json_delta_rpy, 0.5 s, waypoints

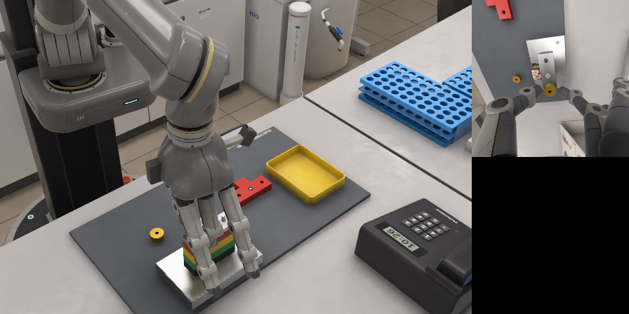R 708 -30 133, 0 0 -100, 100 -3 0, 30, tips 0 -28 176, 30 117 164, 0 26 178, -30 114 166. Base. Camera 1232 -297 769, -64 41 -65, 53 85 2

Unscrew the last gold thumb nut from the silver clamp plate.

{"arm": {"position": {"x": 0.2, "y": 0.0, "z": -0.4}, "rotation": {"roll": 0.2, "pitch": 0.0, "yaw": -45.0}, "grip": 0.05, "thumb": {"thumb_x": 0.0, "thumb_y": 7.6, "thumb_z": -1.4}, "index": {"index_x": 0.0, "index_y": 6.6, "index_z": -5.3}, "middle": {"middle_x": 0.0, "middle_y": -10.4, "middle_z": -2.0}, "ring": {"ring_x": 0.0, "ring_y": 9.1, "ring_z": -8.2}}}
